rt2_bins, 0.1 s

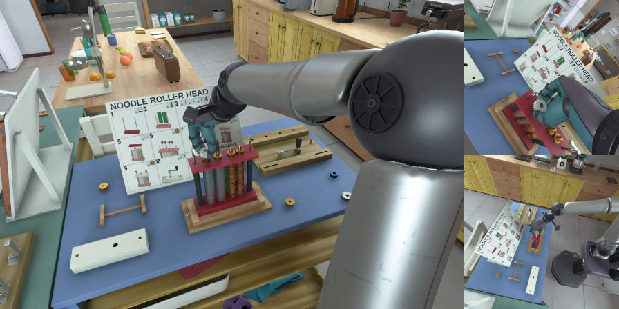R 593 10 228, -1 1 -100, 91 42 -1, 21, tips 15 27 124, 21 62 125, 4 64 125, -12 58 122, -27 59 109. Base. Camera 42 121 645, 75 -25 -61, -34 -94 -3

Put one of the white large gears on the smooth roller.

0 128 128 125 128 128 128 240 128 128 128 128 128 128 128 128 128 128 128 128 128 128 128 128 128 128
